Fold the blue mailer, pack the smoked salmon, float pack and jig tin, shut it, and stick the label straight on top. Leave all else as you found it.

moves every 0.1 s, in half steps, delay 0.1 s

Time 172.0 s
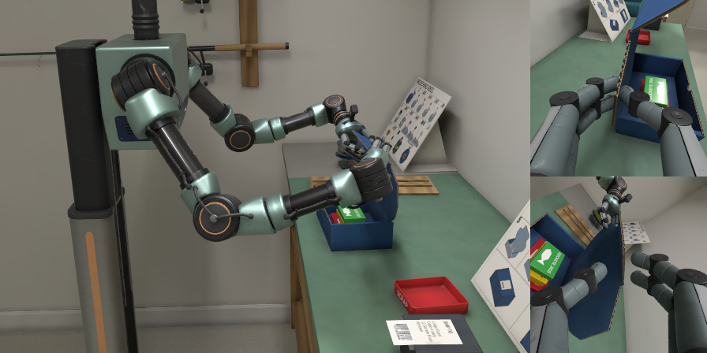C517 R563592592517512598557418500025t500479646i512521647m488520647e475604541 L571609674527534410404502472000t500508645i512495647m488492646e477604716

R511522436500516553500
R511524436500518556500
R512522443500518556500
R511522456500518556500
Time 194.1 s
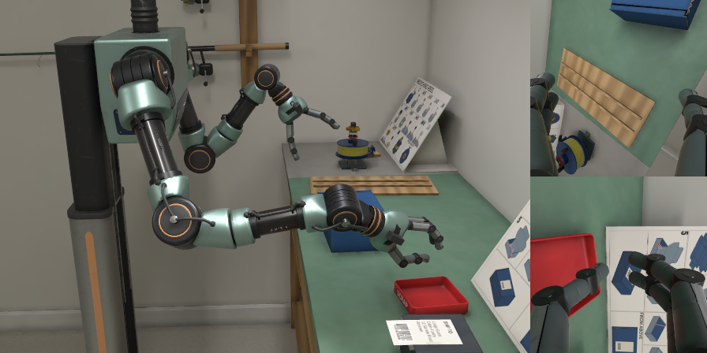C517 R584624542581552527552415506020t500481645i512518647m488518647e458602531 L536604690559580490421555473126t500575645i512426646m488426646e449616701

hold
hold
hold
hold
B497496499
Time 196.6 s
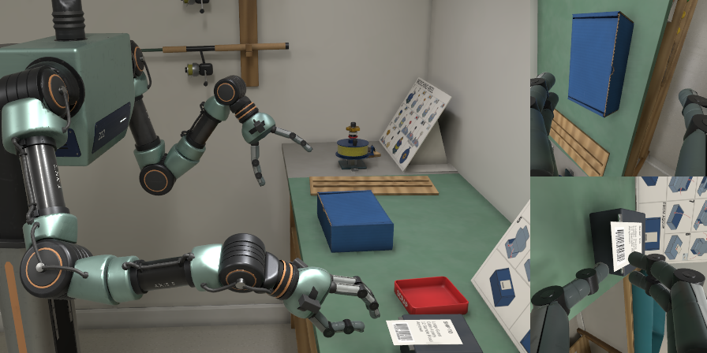C517 R540624476584552516553415499020t500481645i512518647m488518647e413602482 L512604630557580483418555484126t500575645i512426646m488426646e426616651

hold
hold
R506514505499500483500
R516530508500498464500
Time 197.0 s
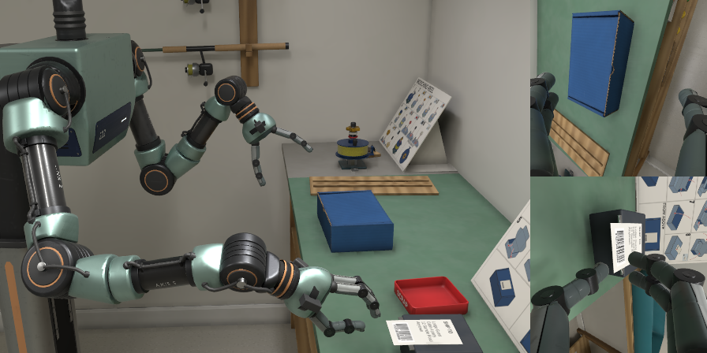C517 R541624477584551516552415500020t500481645i512518647m488518647e413603482 L512604630557580483418555484126t500575645i512426646m488426646e426616651

R520538510501500459500
R523530507500500464500
R526524508500500470500
R531516507498502474500
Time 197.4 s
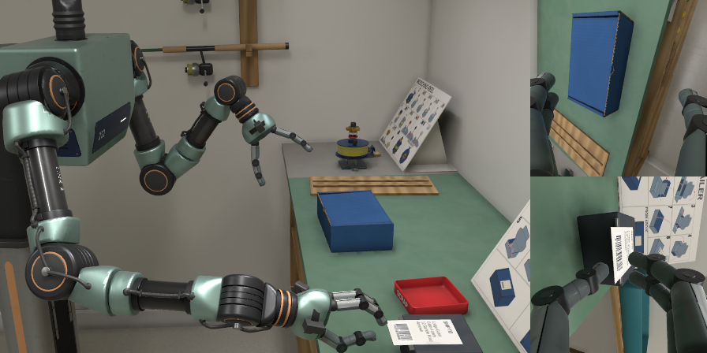C517 R546631478595528517528404499020t500481645i512518647m488518647e415607490 L512604630557580483418555484126t500575645i512426646m488426646e426616651

R537512509498502478500
R537506509498500484500
R523500507498500491500
hold
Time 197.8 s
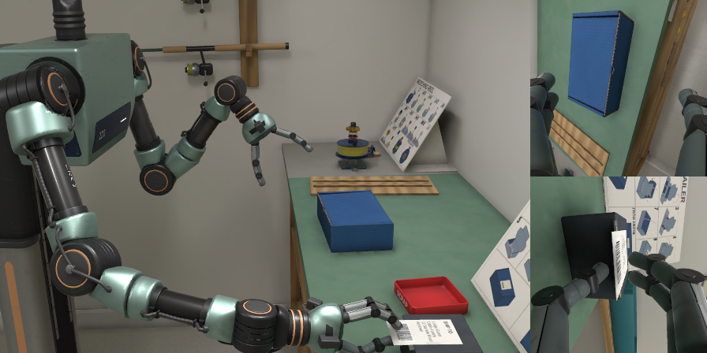C517 R554634480598514516514401500020t500481645i512518647m488518647e423606494 L512604630557580483418555484126t500575645i512426646m488426646e426616651

hold
hold
hold
hold
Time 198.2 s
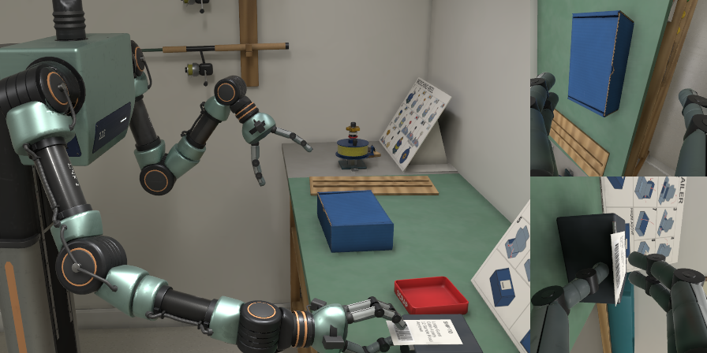C517 R554634480598514516514401500020t500481645i512518647m488518647e423607495 L512604630557580483418555484126t500575645i512426646m488426646e426616651

R497496500
hold
hold
hold
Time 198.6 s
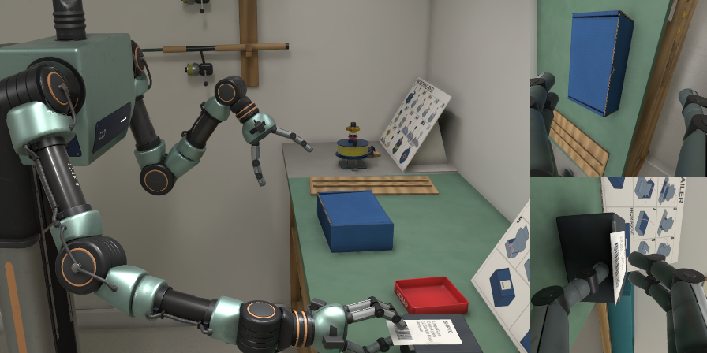C517 R554634480598514516514401500020t500481645i512518647m488518647e423607494 L512604630557580483418555484126t500575645i512426646m488426646e426616651

Rt500505500i500494500m500495500
hold
Rt500505500i500494500m500495500
Rt500505500i500494500m500495500
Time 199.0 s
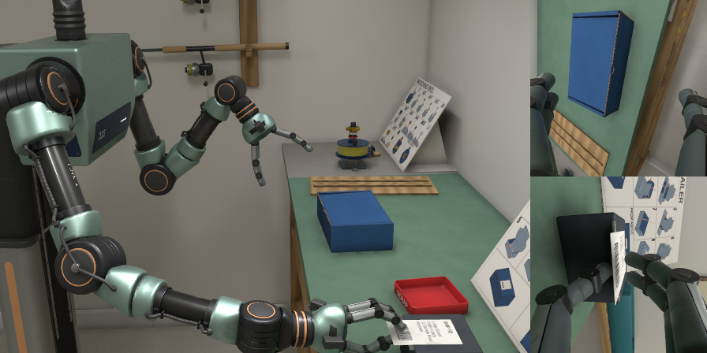C517 R554634480598514516514401500011t500485645i512513647m488514647e423607494 L512604630557580483418555484126t500575645i512426646m488426646e426616651

Rt500505500i500494500m500495500
Rt500505500i500494500m500495500
Rt500505500i500494499m500495500
Rt500505500m500495500
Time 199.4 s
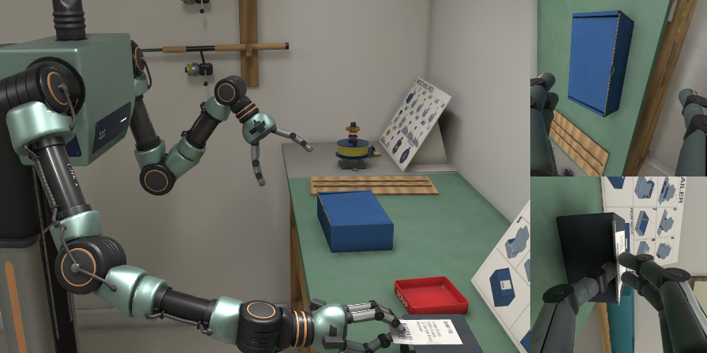C517 R554634480598514516514401500000t500491646i512507647m488508647e423607494 L512604630557580483418555484126t500575645i512426646m488426646e426616651

Rt500503498i500496498m500498499
Rt500508495i500492496m500494497
Rt500514492i500488494m500490495
Ri500488494m500490495
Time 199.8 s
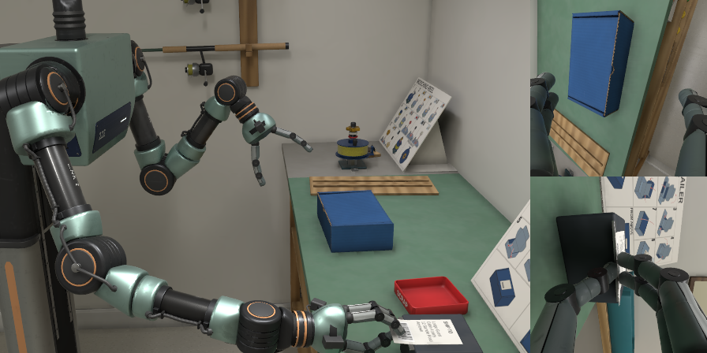C517 R554634480598514516514401500000t500493645i512506646m488506646e423606494 L512604630557580483418555484126t500575645i512426646m488426646e426616651

Rt500514493i500487494
hold
hold
R495488504501498507500
R492474503501498514500
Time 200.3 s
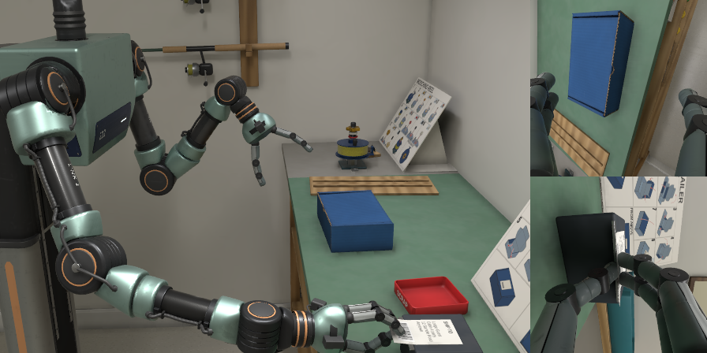C517 R554633480597516516516401500000t500493645i512505646m488506646e423606494 L512604630557580483418555484126t500575645i512426646m488426646e426616651

R490464500500500520500
R486446498499502518500
R485422497499502516500
R473416491501506514500
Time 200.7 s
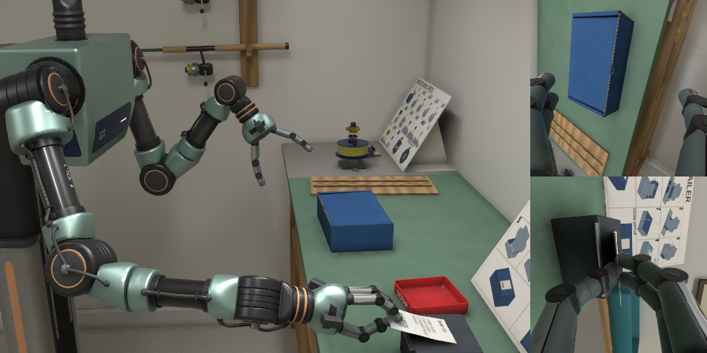C517 R552622480595528516528404500000t500493644i512505646m488506646e419605489 L512604630557580483418555484126t500575645i512426646m488426646e426616651

R461426482501514512500
R446450473502524509500
R435476465501534504500
R425494459500542500500
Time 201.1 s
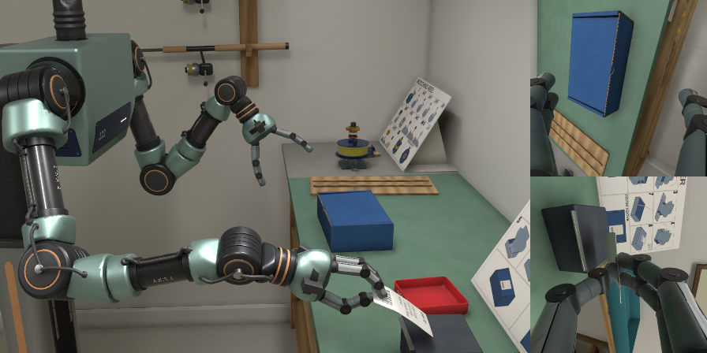C517 R541612474594535501535406494000t500493644i512505646m488506646e408604481 L512604630557580483418555484126t500575645i512426646m488426646e426616651

R424498458500544497500
R422498454502546499500
R419498451500550500500
R409500444500556500500
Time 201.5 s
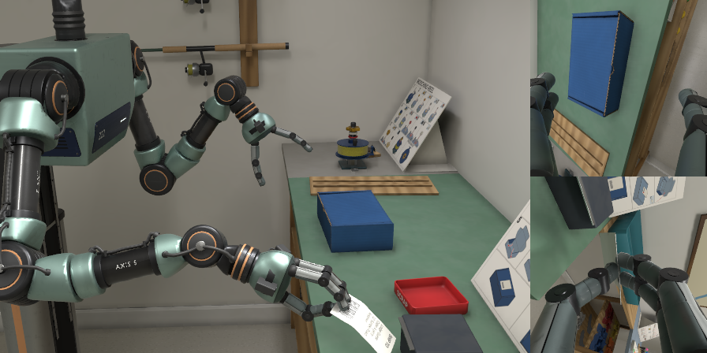C517 R525612463589534471531406484000t500493644i512505646m488506646e394602477 L512604630557580483418555484126t500575645i512426646m488426646e426616651

R399498439499560498500
R394498435499564498500
R404498441500558500500
R441500462500538500500
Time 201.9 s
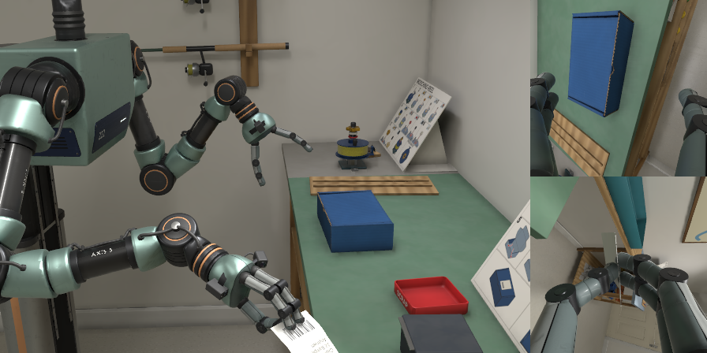C517 R504612450570534437521406473000t500493644i512505646m488506646e385600476 L512604630557580483418555484126t500575645i512426646m488426646e426616651

R479500486500516500500
R496502498
hold
hold
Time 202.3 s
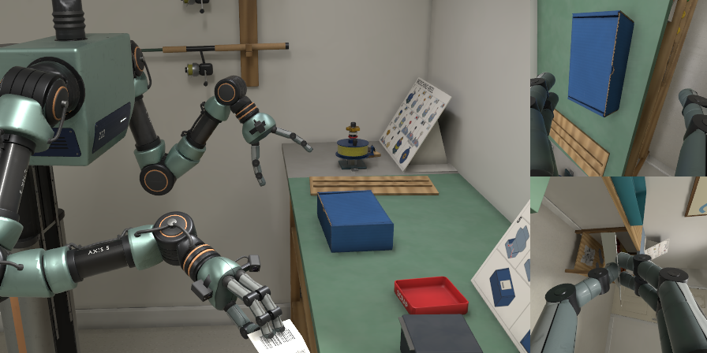C517 R501612448566534432519406471000t500493644i512505646m488506646e384600476 L512604630557580483418555484126t500575645i512426646m488426646e426616651

B500501505
B499502514
B499502524
B498503533
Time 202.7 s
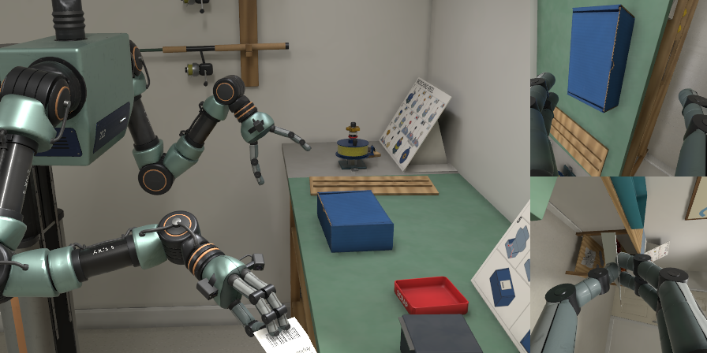C517 R506612453568534435520406472000t500493644i512505646m488506646e388600477 L510604635558580485419555481126t500575645i512426646m488426646e424616653

B498505542
B497506551
B497506557
B496507565
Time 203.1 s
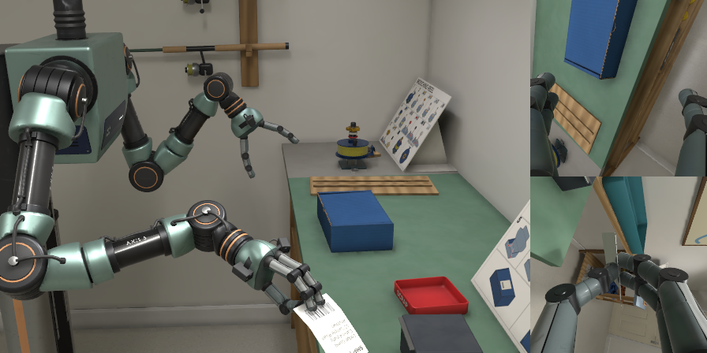C517 R523612474577534445524406475000t500493644i512505646m488506646e403600481 L501604655559580494422555469126t500575645i512426646m488426646e413616661

B496508570
B496508576
B496508579
B495508581
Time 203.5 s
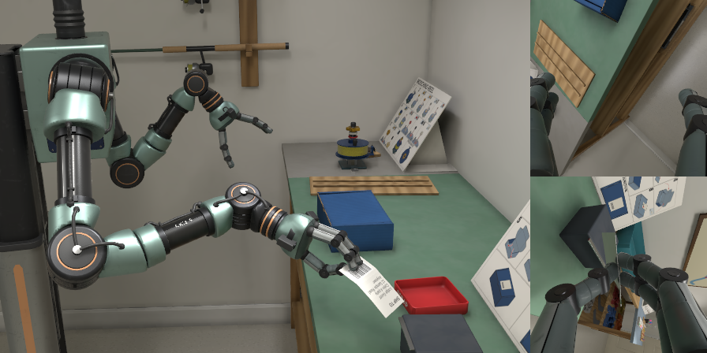C517 R543612510586534463529406481000t500493644i512505646m488506646e424600491 L482604682559580507431555453126t500575645i512426646m488426646e395616669

B495509584
B495509583
B495509584
B495509582
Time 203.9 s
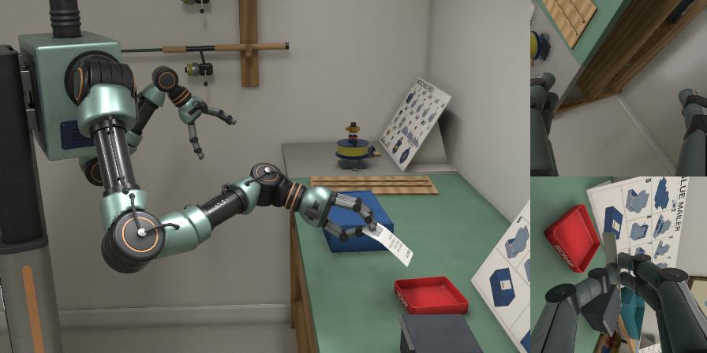C517 R555612556593534485532406489000t500493644i512505646m488506646e444600508 L454604707556580521445555438126t500575645i512426646m488426646e372616673

B496508578
B496508575
R499498498 B496507571
B496507563
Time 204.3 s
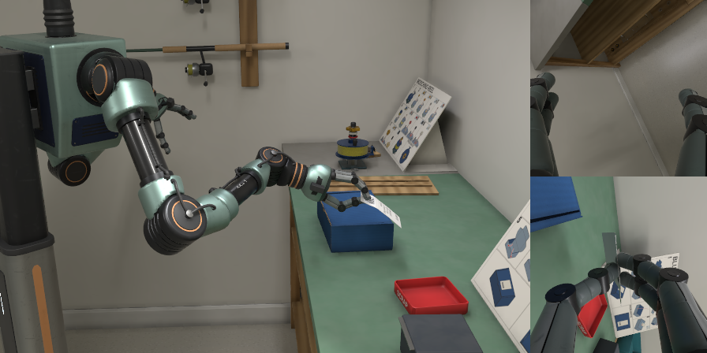C517 R556612598594534506534406496000t500493644i512505646m488506646e459601527 L424604723550580533460555427126t500575645i512426646m488426646e352616672

B497506556
B497506549
B498504541
B498503532
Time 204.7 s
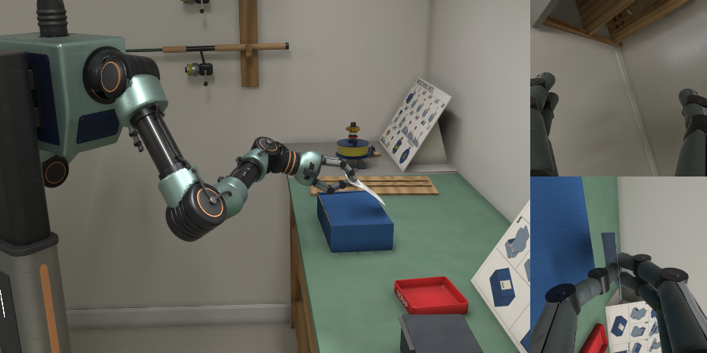C517 R551612625592534520534406501000t500493644i512505646m488506646e466601541 L402604730545580540471555422126t500575645i512426646m488426646e339616668

B499502523
B499502513
hold
hold
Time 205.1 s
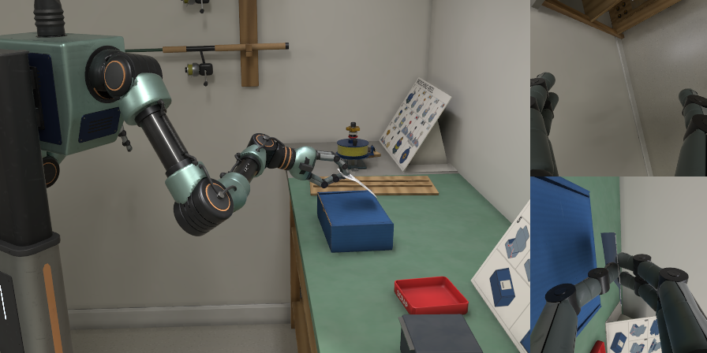C517 R549612634591534524534406503000t500493644i512505646m488506646e468601545 L395604731543580542475555420126t500575645i512426646m488426646e335616667

hold
hold
hold
hold
R501512492
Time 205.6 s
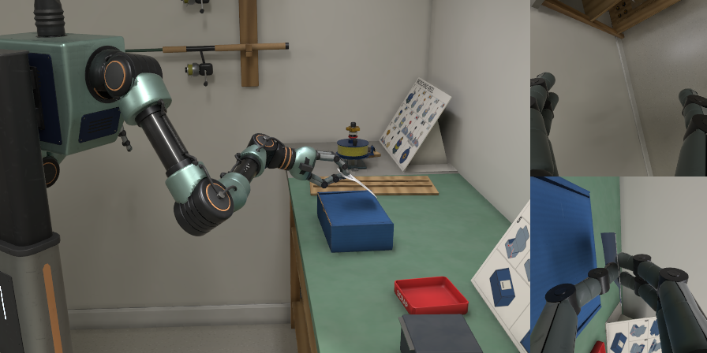C517 R549612633591534524534406503000t500493644i512505646m488506646e468600545 L396604731543580542474555420126t500575645i512426646m488426646e335616667

R503528485500502500500
R501536484500502503500
R494536489501502507500
R489534493500500513500
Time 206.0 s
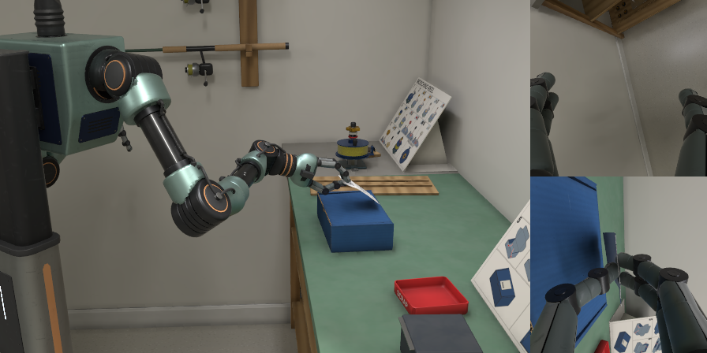C517 R550618631591535523536407503000t500493644i512505646m488506646e466601544 L396604731543580542474555421126t500575645i512426646m488426646e335616667

R485534497499500518500
R483532498498500527500
R484526499499500528500
R490514500499500518500
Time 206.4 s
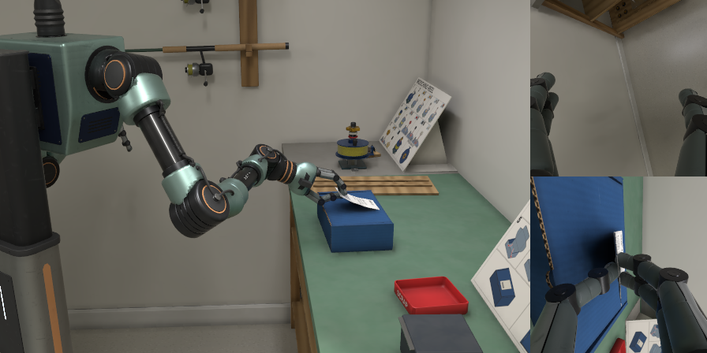C517 R547626630584549523550413503000t500493644i512505646m488506646e467600544 L396604731543580542475555420126t500575645i512426646m488426646e335616667

hold
hold
hold
Rt500507497i500494498m500495498
